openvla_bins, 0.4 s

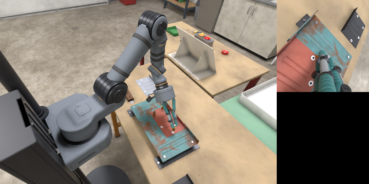R 182 168 807, 30 95 11, 33 0 -94, 11. Base. Camera 802, -1 -71 -71

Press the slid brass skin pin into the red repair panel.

127 133 133 127 129 127 0 128 128 128
